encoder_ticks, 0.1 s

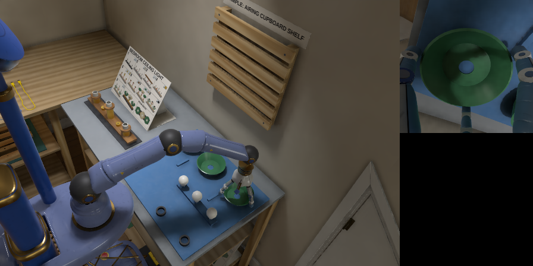R joints 12 60 -18 56 16 67 -120, 638 -216 45, 0 -1 -100, -4 100 -1, 142, tips 0 -82 147, 71 41 147, -71 41 147. Torso joints 515. Base. Camera -57 -716 1200, 46 54 -70, 81 -58 8
2187,2732,1844,2680,2235,2805,678,142,0,-82,147,71,41,147,-71,41,147,515,0,0,2048

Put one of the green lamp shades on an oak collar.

2187,2731,1844,2681,2235,2804,678,137,0,-76,146,66,39,147,-66,39,147,515,0,0,2048
